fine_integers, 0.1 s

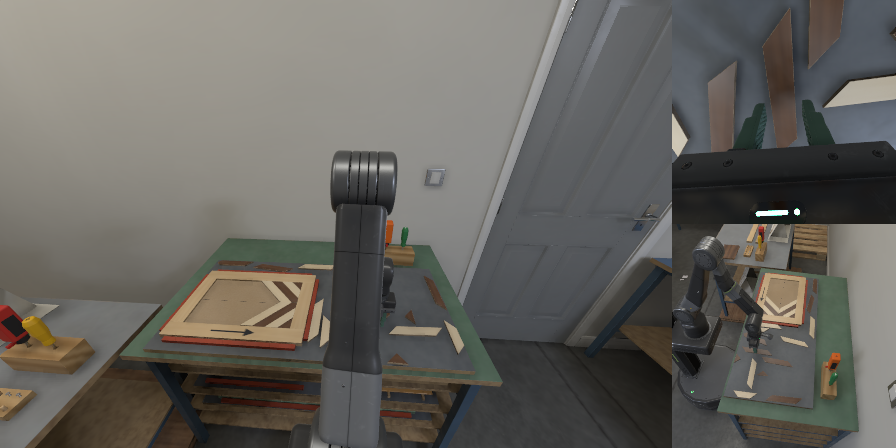R 451 -86 862, 0 0 -100, -2 -100 0, 39. Base. Camera -78 6 1517, 88 6 -47, 7 -100 0
45109,-8552,86206,31414,-245,32,3926,0,0,0

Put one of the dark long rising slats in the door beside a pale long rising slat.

45068,-8571,85461,31418,-251,31,3926,3,15,0
